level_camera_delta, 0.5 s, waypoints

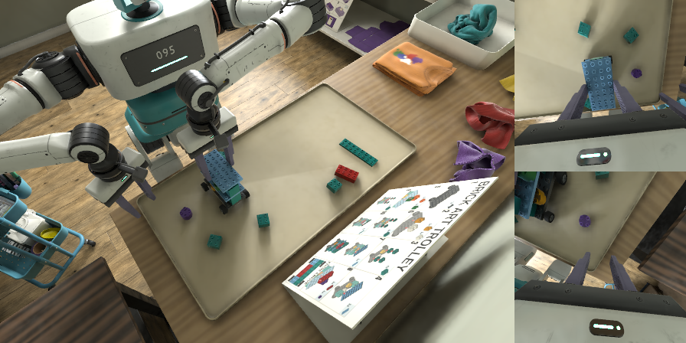R -333 666 336, 0 100 0, -51 0 -86, 48. L -131 622 416, 0 100 -1, -78 0 -63, 63. Base. Camera 761, -4 84 54, 100 5 0

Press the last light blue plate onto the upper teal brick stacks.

R501501499500500500500 L500515500500500500490 B500500500
